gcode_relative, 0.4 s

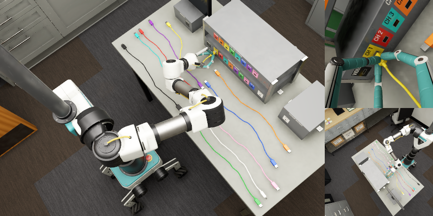R 684 28 54, 84 3 -53, -53 -2 -85, 4, tips 0 -2 196, 11 4 198, -11 5 199. Base. Camera 144 -611 1428, 11 38 -92, 79 -60 -15

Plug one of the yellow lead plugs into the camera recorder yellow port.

G91 G1 X7.1 Y-1.2 Z0.8 A0.0 B0.0 C0.0 S19.5
M100 (index) -0.1 -0.4 -1.0
M100 (middle) 0.6 1.1 0.0
